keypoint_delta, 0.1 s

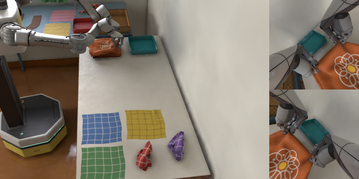R -116 1198 1803, -9 99 -4, 91 10 39, 1, tips 17 40 134, 27 56 136, 5 57 137, -11 51 132. L -143 1200 1939, -11 99 0, -99 -11 2, 0, tips 17 -40 134, 26 -55 136, 5 -56 137, -11 -51 131. Base. Camera 1288, 1 68 74, 100 -2 0

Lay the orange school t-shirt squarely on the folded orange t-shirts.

R503516500504501502496500499t507546473i490471484m500482490r500500500 L503517500500500499500500500t507453473i491529484m500517490r500499500 B500500500
